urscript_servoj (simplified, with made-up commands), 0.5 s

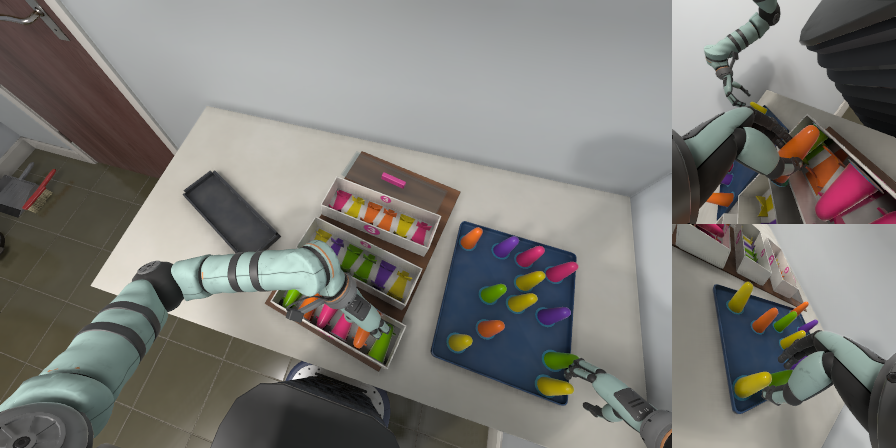R joints -16 48 24 116 100 -87 -8, 326 -429 112, 0 0 -100, 83 56 0, 38, tips 13 14 105, 17 65 105, 4 65 105. L joints 44 30 -53 112 96 -79 -10, 318 -33 113, -3 -11 -99, 24 96 -11, 23, tips 13 -21 104, 18 -56 105, 3 -57 105. Torso joints 281. Base. Camera 237 -29 760, 39 17 -91, 31 -95 -5
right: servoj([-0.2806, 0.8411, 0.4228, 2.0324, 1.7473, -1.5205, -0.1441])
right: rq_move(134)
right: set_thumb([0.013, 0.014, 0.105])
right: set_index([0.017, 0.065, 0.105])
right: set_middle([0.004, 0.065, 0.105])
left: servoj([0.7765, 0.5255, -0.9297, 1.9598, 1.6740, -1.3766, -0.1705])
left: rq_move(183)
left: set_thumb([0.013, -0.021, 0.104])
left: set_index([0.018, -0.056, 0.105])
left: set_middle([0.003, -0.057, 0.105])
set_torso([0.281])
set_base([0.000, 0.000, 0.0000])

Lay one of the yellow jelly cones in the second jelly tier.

right: servoj([-0.2764, 0.8094, 0.3995, 2.0145, 1.7108, -1.5029, -0.1772])
right: rq_move(172)
right: set_thumb([0.013, 0.021, 0.105])
right: set_index([0.017, 0.060, 0.105])
right: set_middle([0.004, 0.060, 0.105])
left: servoj([0.7405, 0.5178, -0.9334, 1.9441, 1.6337, -1.3518, -0.2199])
left: rq_move(229)
left: set_thumb([0.014, -0.033, 0.102])
left: set_index([0.017, -0.049, 0.103])
left: set_middle([0.003, -0.053, 0.104])
set_base([0.000, 0.000, 0.0001])
